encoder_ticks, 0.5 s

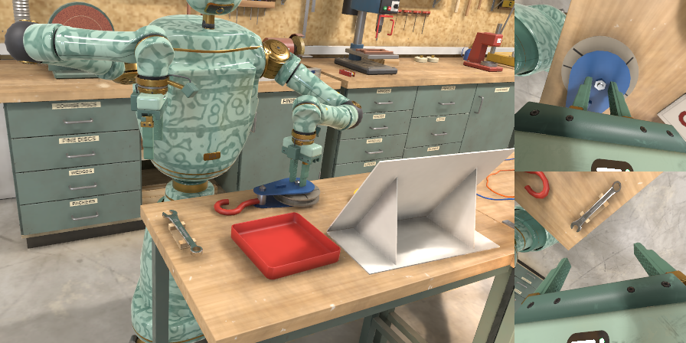R joints 132 62 -109 115 143 -112 28, 438 -296 244, 1 1 -100, 87 -50 0, 110. L joints 63 40 -64 124 115 -132 -135, 399 160 61, 1 0 -100, 98 21 1, 29. Torso joints 273. Base. Camera 1382 -643 622, -76 51 -40, 52 85 8
3546,2752,809,3359,3680,774,2365,110,2761,2506,1323,3457,3353,541,507,29,273,0,0,2048

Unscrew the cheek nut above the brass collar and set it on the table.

3546,2752,809,3359,3679,774,2365,110,2758,2505,1327,3457,3354,538,473,1,273,0,0,2048
